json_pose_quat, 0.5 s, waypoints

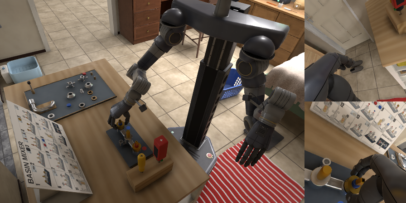R 516 -175 910, 0 0 -100, 87 -49 0, 37, tips 13 19 124, 24 72 125, 6 72 126, -10 43 56, -22 42 51. L 347 351 1016, 0 0 -100, -100 0 0, 96, tips 15 12 123, 21 -106 124, 4 -106 125, -13 -107 122, -28 -104 102. Base. Camera 937 320 1693, -58 -43 -70, -62 78 4
{"right": {"position": [0.516, -0.175, 0.910], "rotation": [0.001, -0.862, -0.507, -0.001], "gripper": 0.037, "thumb": [0.013, 0.019, 0.124], "index": [0.024, 0.072, 0.125], "middle": [0.006, 0.072, 0.126], "ring": [-0.010, 0.043, 0.056], "little": [-0.022, 0.042, 0.051]}, "left": {"position": [0.347, 0.351, 1.016], "rotation": [0.001, -0.707, 0.707, -0.002], "gripper": 0.096, "thumb": [0.015, 0.012, 0.123], "index": [0.021, -0.106, 0.124], "middle": [0.004, -0.106, 0.125], "ring": [-0.013, -0.107, 0.122], "little": [-0.028, -0.104, 0.102]}, "base": [0.000, 0.000, 0.000]}

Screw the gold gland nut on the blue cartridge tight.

{"right": {"position": [0.515, -0.176, 0.910], "rotation": [0.000, -0.500, -0.866, 0.000], "gripper": 0.048, "thumb": [0.014, 0.015, 0.124], "index": [0.024, 0.078, 0.125], "middle": [0.006, 0.078, 0.126], "ring": [-0.010, 0.041, 0.064], "little": [-0.022, 0.040, 0.056]}, "left": {"position": [0.346, 0.351, 1.016], "rotation": [0.001, -0.707, 0.707, -0.001]}}
